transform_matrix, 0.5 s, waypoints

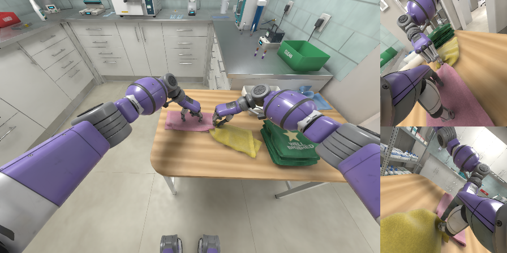R 549 -129 835, 0 26 -97, 0 97 26, 0, tips 15 38 123, 16 55 124, 7 45 63, -10 43 56. L 590 -11 821, 0 -1 -100, 8 100 -1, 44, tips 15 -6 124, 15 -87 125, 6 -43 75, -10 -40 66. Base. Head 0 52. Camera 161 0 1309, 62 0 -78, 0 -100 0
right matrix: -1.000 0.000 0.001 0.549 0.000 0.965 0.261 -0.129 -0.001 0.261 -0.965 0.835; gripper: 0.000; thumb: 0.015 0.038 0.123; index: 0.016 0.055 0.124; middle: 0.007 0.045 0.063; ring: -0.010 0.043 0.056
left matrix: -0.997 0.075 0.001 0.590 0.075 0.997 -0.011 -0.011 -0.002 -0.011 -1.000 0.821; gripper: 0.044; thumb: 0.015 -0.006 0.124; index: 0.015 -0.087 0.125; middle: 0.006 -0.043 0.075; ring: -0.010 -0.040 0.066
base: 0.000 0.000 0.000
head: -0.002 0.902

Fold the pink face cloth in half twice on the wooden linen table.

right matrix: -1.000 0.000 0.001 0.549 0.000 0.965 0.262 -0.129 -0.001 0.262 -0.965 0.835; thumb: 0.016 0.046 0.120; index: 0.018 0.047 0.121
left matrix: -0.997 0.075 0.001 0.590 0.075 0.997 -0.011 -0.013 -0.002 -0.011 -1.000 0.818; gripper: 0.021; thumb: 0.016 -0.022 0.124; index: 0.016 -0.069 0.125; middle: 0.006 -0.043 0.072; ring: -0.010 -0.040 0.063
